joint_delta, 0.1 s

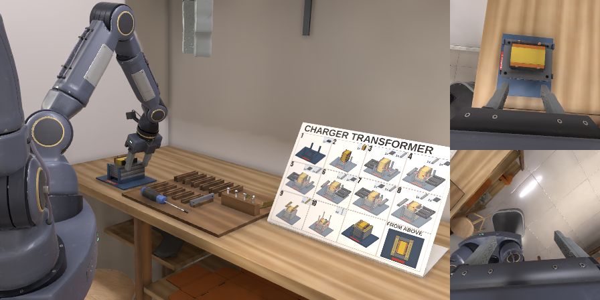R joints -92 14 -98 69 -6 111 -9, 346 -278 482, 0 0 -100, 0 -100 0, 110. L joints 12 28 -41 107 -36 37 109, 272 562 73, -25 35 -90, 81 59 0, 60. Torso joints 525. Base. Camera 260 -889 493, 20 95 -25, 98 -20 3

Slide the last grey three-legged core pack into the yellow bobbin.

R504500503499500500500500 L410514490505493550574540 B500500500
